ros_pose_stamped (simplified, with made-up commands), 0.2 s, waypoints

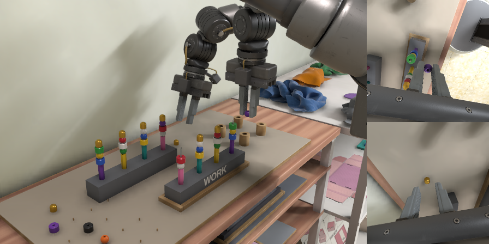R 612 105 86, -1 33 -94, -100 0 1, 29. L 384 135 177, 0 -1 -100, -100 -2 0, 15. Base. Camera -70 906 521, 60 -70 -39, -76 -65 0
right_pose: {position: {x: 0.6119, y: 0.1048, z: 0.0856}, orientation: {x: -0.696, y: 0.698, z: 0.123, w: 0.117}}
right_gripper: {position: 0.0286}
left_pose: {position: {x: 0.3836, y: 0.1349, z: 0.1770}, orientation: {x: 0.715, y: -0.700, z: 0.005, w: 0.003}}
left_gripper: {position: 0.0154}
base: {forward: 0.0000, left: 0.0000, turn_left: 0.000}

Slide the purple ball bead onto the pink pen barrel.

right_pose: {position: {x: 0.6147, y: 0.1316, z: 0.0630}, orientation: {x: -0.689, y: 0.695, z: 0.146, w: 0.145}}
left_pose: {position: {x: 0.3924, y: 0.1819, z: 0.1998}, orientation: {x: 0.718, y: -0.696, z: 0.001, w: 0.002}}
left_gripper: {position: 0.0097}
